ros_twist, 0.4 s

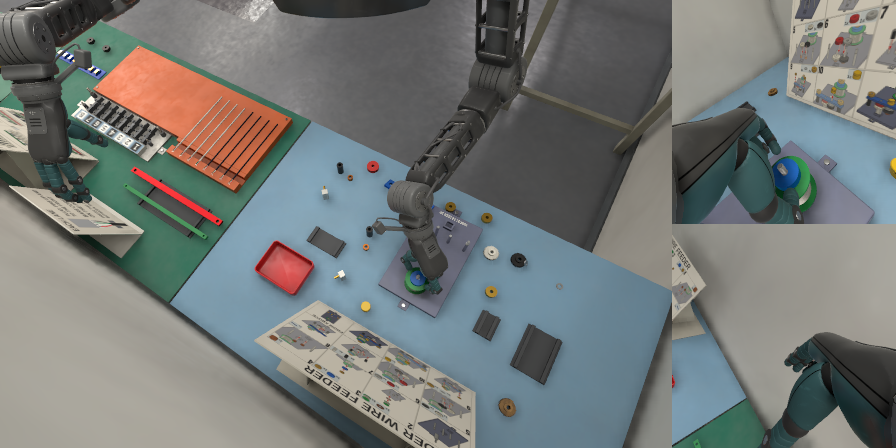R 405 -467 411, 0 0 -100, 100 0 0, 96, tips 15 -12 123, 21 106 124, 4 106 125, -13 107 122. L 494 155 65, 15 -13 -98, -76 -65 -3, 31, tips 17 -15 110, 16 -78 111, 6 -44 64, -10 -42 57. Base. Camera 751 64 974, -40 -12 -91, -6 99 -10

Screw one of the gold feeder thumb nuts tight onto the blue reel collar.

right_twist: {linear: {x: 0.000, y: 0.000, z: 0.000}, angular: {x: 0.00, y: 0.00, z: 0.00}}
right_gripper: {position: 0.096}
right_thumb: {thumb_x: 0.000, thumb_y: 0.000, thumb_z: 0.000}
right_index: {index_x: 0.000, index_y: 0.000, index_z: 0.000}
right_middle: {middle_x: 0.000, middle_y: 0.000, middle_z: 0.000}
right_ring: {ring_x: 0.000, ring_y: 0.000, ring_z: 0.000}
left_twist: {linear: {x: 0.000, y: -0.001, z: 0.050}, angular: {x: 0.00, y: 0.00, z: 0.00}}
left_gripper: {position: 0.040}
left_thumb: {thumb_x: -0.002, thumb_y: -0.005, thumb_z: -0.003}
left_index: {index_x: -0.001, index_y: 0.003, index_z: 0.000}
left_middle: {middle_x: 0.000, middle_y: 0.000, middle_z: 0.013}
left_ring: {ring_x: 0.000, ring_y: 0.002, ring_z: 0.012}
cmd_vel: {linear: {x: 0.000, y: 0.000}, angular: {z: 0.000}}
